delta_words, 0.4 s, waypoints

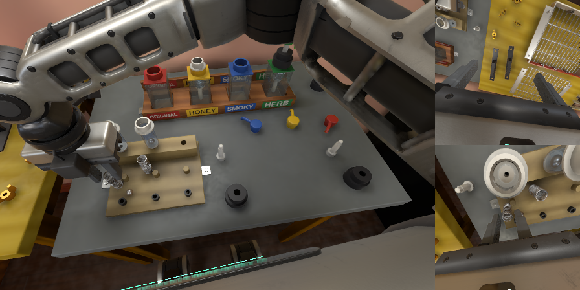R -211 345 165, 0 100 0, 99 0 14, 28. L -438 104 220, 0 100 0, -98 0 -20, 110. Base. Head -11 56. Camera 1211, 0 83 56, 100 0 0

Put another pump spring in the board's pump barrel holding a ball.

R down 3 tipaway 0 L right 0 B500500500
